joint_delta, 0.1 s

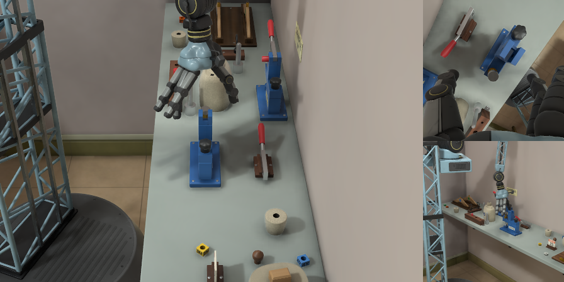R joints -26 65 -3 127 35 -20 119, 495 107 165, 17 -19 -97, -62 -79 5, 152, tips 0 -88 176, 30 124 157, 0 86 179, -30 125 157. Torso joints 863. Base. Camera 1033 -1218 1136, -29 74 -61, 93 37 1

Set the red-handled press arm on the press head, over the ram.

R488470480500526539494482t500510499i500499501m500490499r500500500 B500500500
